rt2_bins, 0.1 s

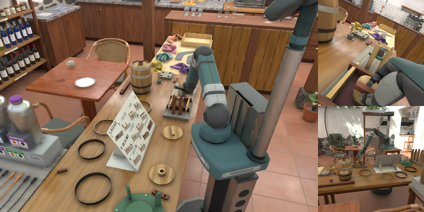R -7 -636 100, 26 -18 -95, -51 -86 2, 8, tips 16 30 124, 16 63 125, 7 44 68. Base. Camera 522 729 1049, -21 -79 -57, -97 25 0

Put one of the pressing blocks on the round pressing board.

0 128 128 134 128 128 128 230 128 128 128 128 128 128 128 128 129 128 128 128
